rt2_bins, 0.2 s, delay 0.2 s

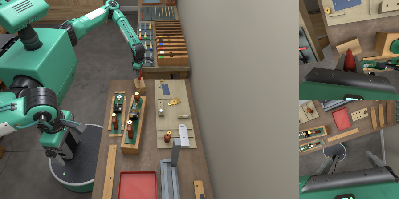R 377 -438 523, 0 0 -100, 0 -100 0, 110. L 471 336 155, -2 0 -100, -18 -98 0, 27. Base. Camera 687 -718 1116, -9 65 -76, 99 12 -1

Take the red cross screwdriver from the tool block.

0 128 128 128 128 128 128 0 127 124 162 129 128 133 255 128 128 128
